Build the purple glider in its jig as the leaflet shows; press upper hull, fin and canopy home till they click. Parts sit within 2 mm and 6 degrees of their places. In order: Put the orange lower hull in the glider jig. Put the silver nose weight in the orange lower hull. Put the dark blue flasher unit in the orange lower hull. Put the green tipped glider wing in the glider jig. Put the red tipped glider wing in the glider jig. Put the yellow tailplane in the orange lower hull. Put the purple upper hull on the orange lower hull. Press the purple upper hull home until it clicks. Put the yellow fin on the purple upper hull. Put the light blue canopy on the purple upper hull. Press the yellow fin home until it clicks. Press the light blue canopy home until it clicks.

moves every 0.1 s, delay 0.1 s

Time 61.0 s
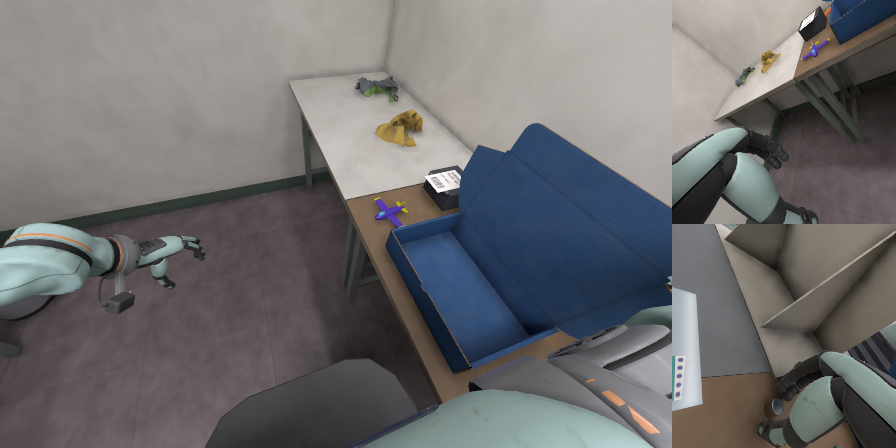C552 R657641291500600500444500417032t513517604i517561605m504562605e627547280 L429612307500600500457499410059t512496604i518425606m503425606e370549233 E481546

Rt500504500i500496500m500496500
Rt500504500i500496500m500496500
Ri500496500m500496500
Rt500504500i500496500m500496500
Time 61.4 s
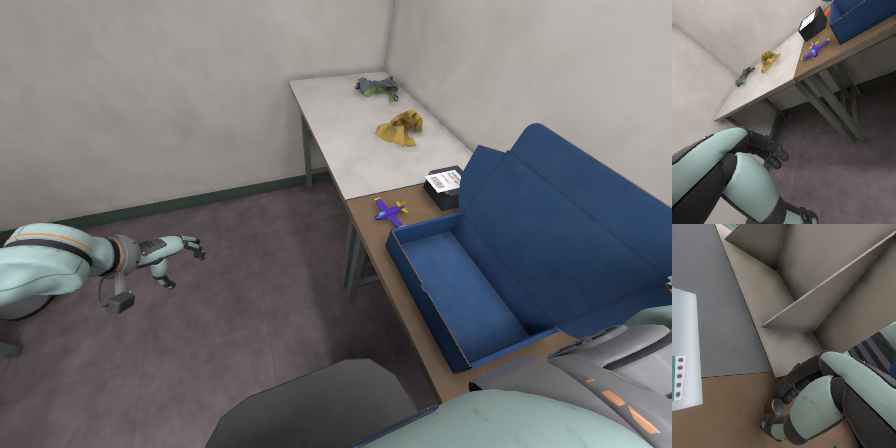C552 R657641291500600500444500417022t513522604i517557605m504557605e627547280 L429612307500600500457499410059t512496604i518425606m503425606e370549233 E481546

Rt500504500i500496500m500496500
Ri500496500m500496500
Rt500504500i500496500m500496500
Rt500502500i500496500m500496500
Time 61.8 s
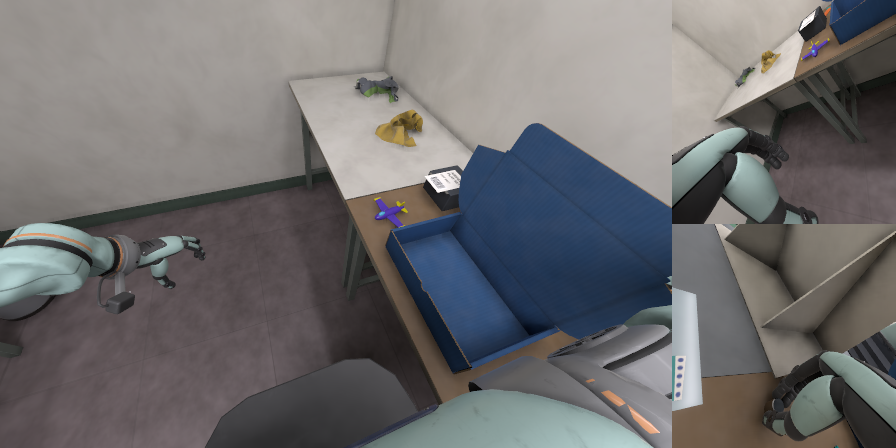C552 R657641291500600500444500417013t513526604i517552605m504552605e627547280 L429612307500600500457499410059t512496604i518425606m503425606e370549233 E481546

Rt500499500i500501500m500496500
Rt500504499i500498499m500500499
R500499499t501511497i500494498m500499499
R500497499t501514496i500492498m500499499
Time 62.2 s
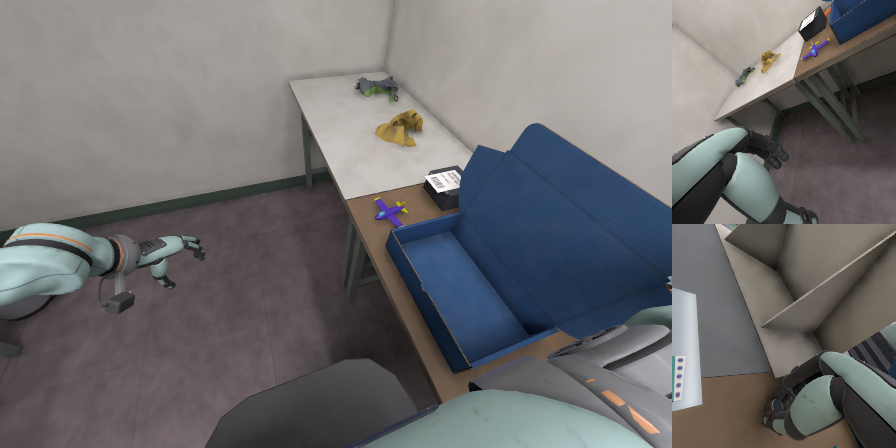C552 R657641291500600500444500417011t513526605i517551605m504550605e627547280 L429612307500600500457499410059t512496604i518425606m503425606e370549233 E481546

R500489499t501512496i500493498m500497499
R499479499i499492497m500496498
R498473500
R496469503500501500500i499491497m500495498
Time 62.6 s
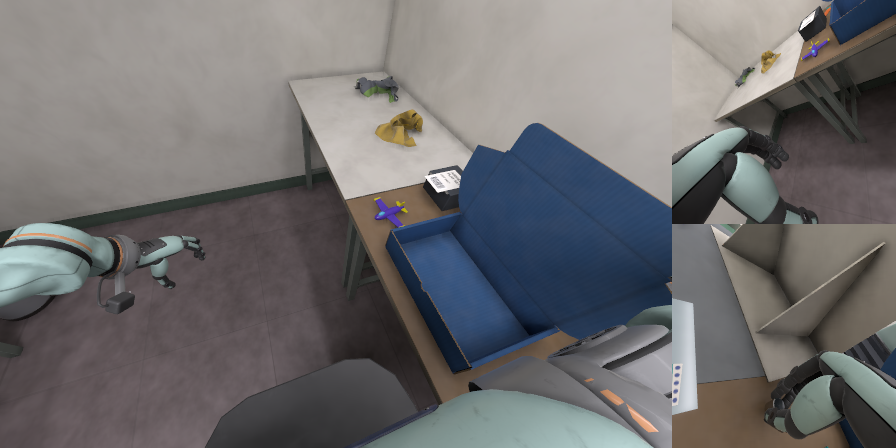C552 R657635291500600500444500417009t513529604i518550605m503550605e627543279 L429612307500600500457499410059t512496604i518425606m503425606e370549233 E481546

R491464511500504500500t501511496
R486461518500507500500t501512496
R484460521500509501500t501514496i500490497
R484460522500510501500t502515495i500490496
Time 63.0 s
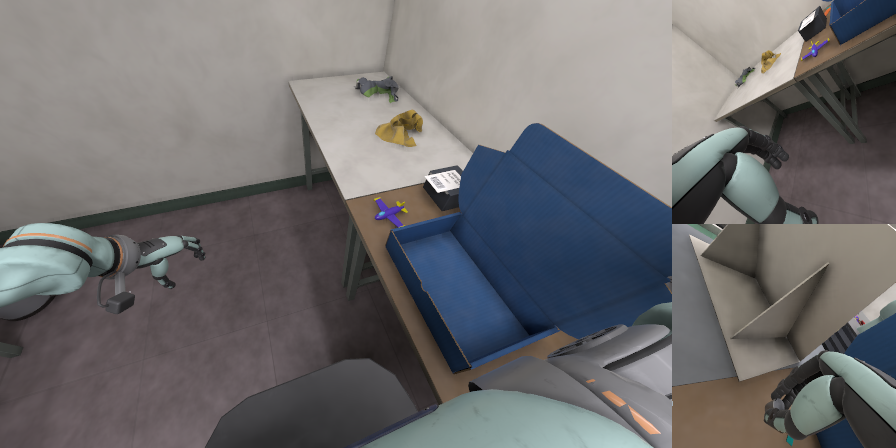C552 R653620297501600500438501421009t513528604i517550605m503549605e624531280 L429612307500600500457499410059t512496604i518425606m503425606e370549233 E481546

R484460522500509500500
R484459521500509500500i499490496m501495498
R484459522500509501500
R483460522500509501500
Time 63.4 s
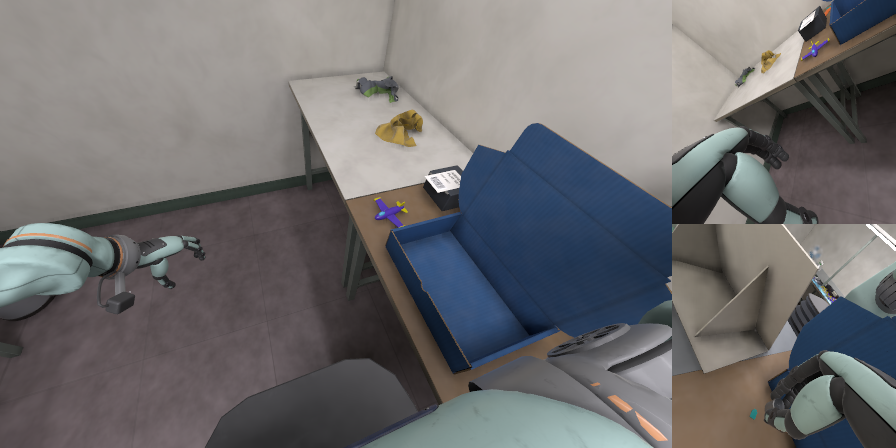C552 R646602307501600500428501431008t513529604i518550605m503549605e621522279 L429612307500600500457499410059t512496604i518425606m503425606e370549233 E481546

R483460522500509500500
R484460522501509500500
R484460522501509501500
R483459521500509501500
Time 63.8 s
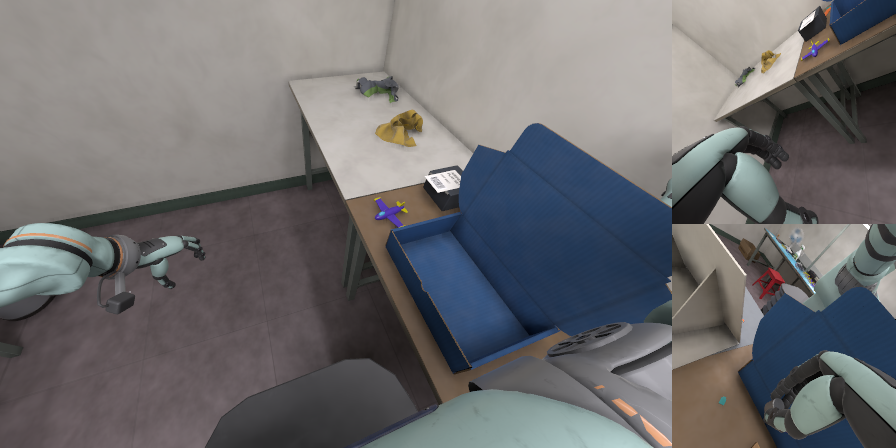C552 R638585318501600501419501441008t513529604i518550605m504549605e618516278 L429612307500600500457499410059t512496604i518425606m503425606e370549233 E481546

R482459520500509500500e498496499
R481460519500509500500
R481459518500509501500
R480459517500509501500
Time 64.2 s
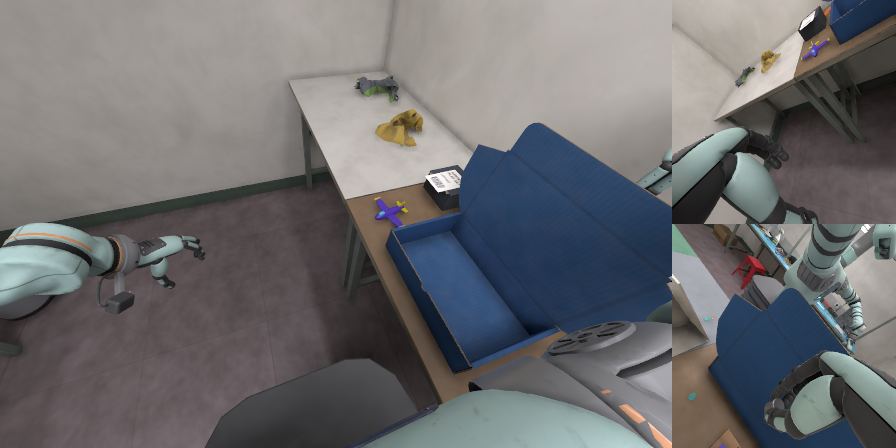C552 R631567327501600500412501453008t513529604i518550605m504549605e617513278 L429612307500600500457499410059t512496604i518425606m503425606e370549233 E481546

R479460516501509500500
R478460515501509500500
R474462513500509501500
R469466511500508501500
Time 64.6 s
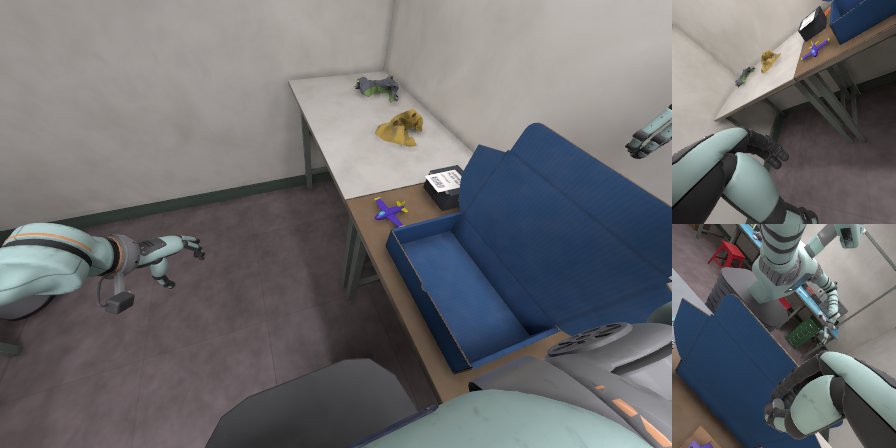C552 R621550335501600500406501465008t513529604i518550605m504549605e614510279 L429612307500600500457499410059t512496604i518425606m503425606e370549233 E481546

R462475505501507500500
R456484499501505500500
R452491495500504501500
R451497494500503501500
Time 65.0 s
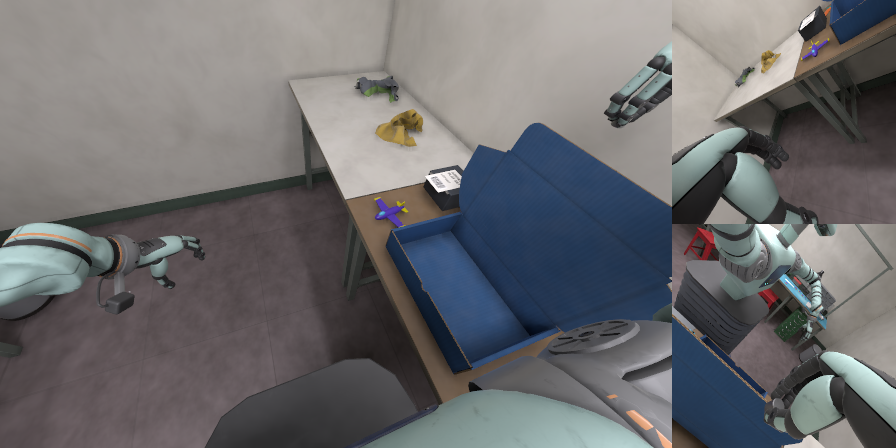C552 R604541337501600500403501474008t513529604i518550605m504549605e613506276 L429612307500600500457499410059t512496604i518425606m503425606e370549233 E481546

R452504494501503501500
R453510494
R455516495500502501500
R458522496500502501500
